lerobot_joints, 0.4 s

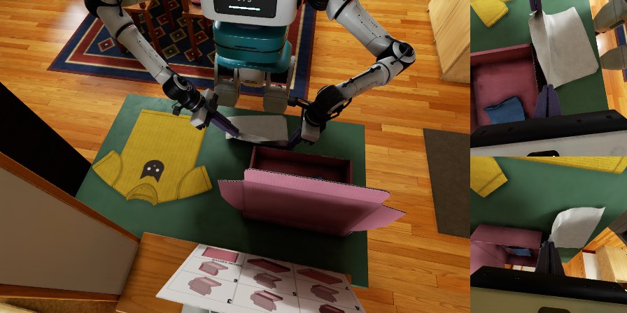R joints 111 25 -136 102 -21 20 107, 443 19 101, 0 67 -74, -100 0 0, 2. L joints 57 56 -58 105 85 -87 -46, 442 225 81, -1 -27 -96, -100 -1 1, 2. Torso joints 327. Base. Camera 968 180 903, -46 -15 -87, -22 97 -5
{"right_j1.pos": 110.5, "right_j2.pos": 25.0, "right_j3.pos": -136.1, "right_j4.pos": 102.3, "right_j5.pos": -20.6, "right_j6.pos": 20.4, "right_j7.pos": 107.3, "right_grip.pos": 2, "left_j1.pos": 56.7, "left_j2.pos": 55.7, "left_j3.pos": -58.5, "left_j4.pos": 105.5, "left_j5.pos": 85.0, "left_j6.pos": -86.7, "left_j7.pos": -45.6, "left_grip.pos": 2, "t1.pos": 326.6, "forward.pos": 0.0, "left.pos": 0.0, "turn_left.pos": 0.0}

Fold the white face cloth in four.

{"right_j1.pos": 109.3, "right_j2.pos": 24.7, "right_j3.pos": -135.3, "right_j4.pos": 100.3, "right_j5.pos": -20.8, "right_j6.pos": 22.1, "right_j7.pos": 106.3, "right_grip.pos": 0, "left_j1.pos": 56.3, "left_j2.pos": 56.1, "left_j3.pos": -58.4, "left_j4.pos": 105.9, "left_j5.pos": 84.7, "left_j6.pos": -86.2, "left_j7.pos": -44.6, "left_grip.pos": 0, "t1.pos": 326.6, "forward.pos": 0.0, "left.pos": 0.0, "turn_left.pos": 0.0}
